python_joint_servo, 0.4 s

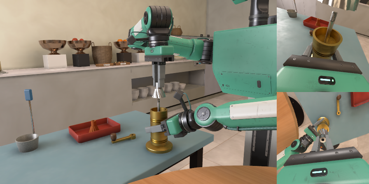R joints 102 20 -88 91 -79 95 -102, 581 -22 232, 0 0 -100, -10 -100 0, 20. L joints 77 37 -102 106 -135 5 -150, 588 -42 73, 32 -88 -34, -94 -34 0, 59. Torso joints 576. Camera 978 510 334, -50 -84 -19, -86 52 -3
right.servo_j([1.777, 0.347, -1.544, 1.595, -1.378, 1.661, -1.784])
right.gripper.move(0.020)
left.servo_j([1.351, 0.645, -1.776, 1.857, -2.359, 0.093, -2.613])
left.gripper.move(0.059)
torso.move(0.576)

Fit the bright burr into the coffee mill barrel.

right.servo_j([1.760, 0.350, -1.553, 1.604, -1.393, 1.646, -1.781])
right.gripper.move(0.000)
left.servo_j([1.351, 0.643, -1.779, 1.852, -2.359, 0.091, -2.613])
left.gripper.move(0.049)
